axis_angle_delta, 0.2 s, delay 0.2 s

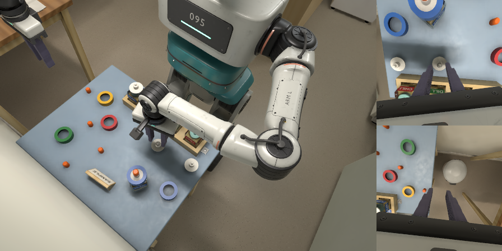R 419 -385 179, 0 0 -100, -1 -100 0, 36. L 369 43 59, 0 0 -100, 25 -97 0, 36. Base. Camera 608 272 800, -42 -22 -88, -60 79 9

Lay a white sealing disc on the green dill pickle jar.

right position: 0.0 0.1 0.0; rotation: -0.48 -0.85 0.24 0.1
left position: -0.1 -0.2 -0.3; rotation: 0.10 -0.02 -1.00 1.7
base: 0.0 0.0 0.0
